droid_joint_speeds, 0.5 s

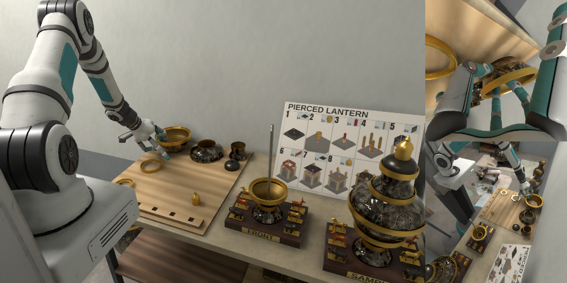R joints -28 54 92 -72 29 115, 697 207 61, 54 -24 -81, 74 -32 59, 30, tips 0 -23 147, 113 -37 129, 14 19 146, -13 19 147, -111 -36 131. Torso joints 760. Base. Camera -187 -435 641, 80 36 -48, 38 -92 -5

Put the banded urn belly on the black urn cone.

[0.00, 0.01, 0.00, -0.01, 0.00, 0.01, 0.87, 0.000, 0.010, 0.000, 0.000, 0.000, 0.000, -0.006, -0.008, 0.000, 0.006, -0.008, 0.000, 0.000, 0.000, 0.000, 0.000, 0.000, 0.000, 0.000]
